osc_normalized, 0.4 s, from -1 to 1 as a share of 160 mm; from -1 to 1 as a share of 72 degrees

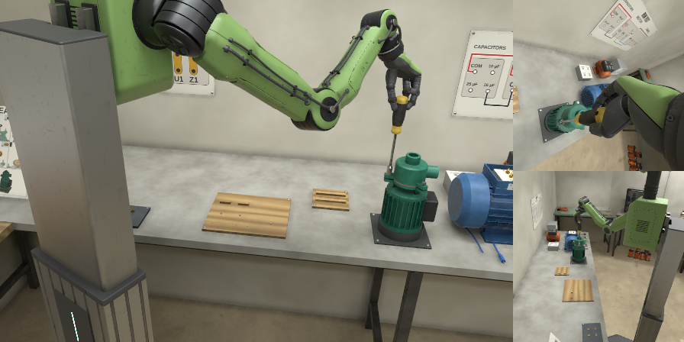R 611 -394 384, -20 -19 -96, 92 -38 -11, 27, tips 14 25 124, 24 67 126, 6 67 125, -10 40 63. Base. Camera -530 -760 767, 72 52 -46, 60 -80 2

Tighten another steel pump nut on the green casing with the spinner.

[-0.006, -0.014, 0.002, 0.188, -0.179, -0.508, 0.76, 0.000, 0.000, 0.000, 0.000, 0.000, 0.000, 0.000, 0.000, 0.000, 0.000, 0.000, -0.017, 0.000, 0.000, 0.000]
